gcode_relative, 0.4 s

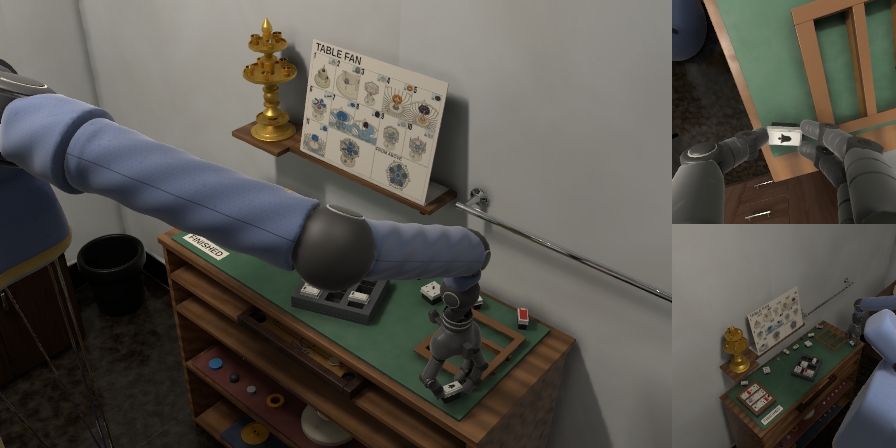R 615 -771 54, 2 0 -100, 93 -38 2, 38, tips 0 -31 176, 15 30 178, -15 30 178. Base. Camera -388 -1335 1238, 62 55 -56, 66 -75 -1

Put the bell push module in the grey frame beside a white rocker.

G91 G1 X8.7 Y36.6 Z51.6 A-0.4 B0.1 C13.8 S23.8
